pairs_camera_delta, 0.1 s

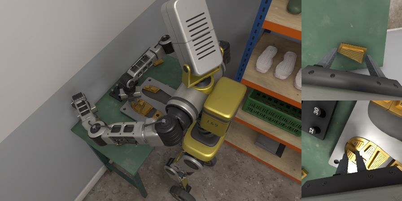R -104 13 1351, 8 55 83, 99 -15 0, 21. L -342 112 1328, 8 56 82, -84 48 -25, 81. Base. Camera 1169, -8 -56 -83

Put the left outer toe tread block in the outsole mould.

R: position x=+1 y=+4 z=+6 rotation rx=+0.1 ry=+0.0 rz=+0.0 grip=-5 | L: position x=+1 y=+4 z=+7 rotation rx=+0.1 ry=+0.0 rz=+0.1 grip=-5 | base forward=+0 left=+0 turn_left=+0.0
